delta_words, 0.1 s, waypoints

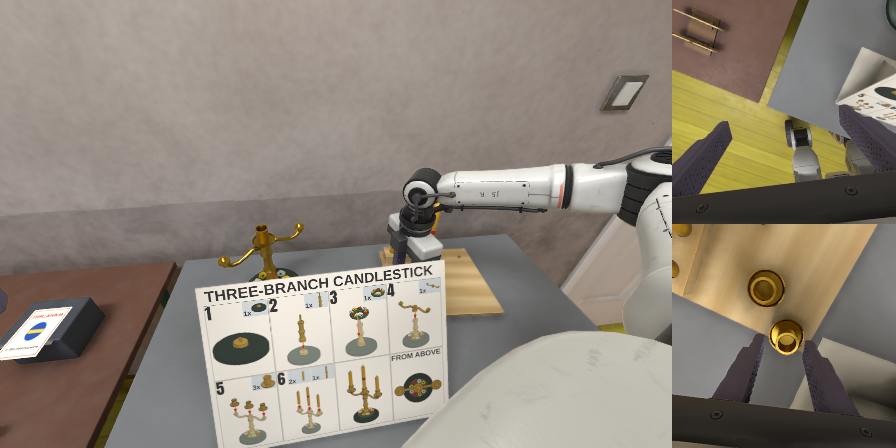R 161 513 448, 0 100 0, 36 0 -93, 46. L -380 214 124, 0 100 0, 79 0 61, 128. Base. Head -38 37. Camera 598, 0 60 80, 100 0 0

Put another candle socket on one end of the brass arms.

R left 1 down 8 near 4 cw 1 L right 0 B499500500 E501500
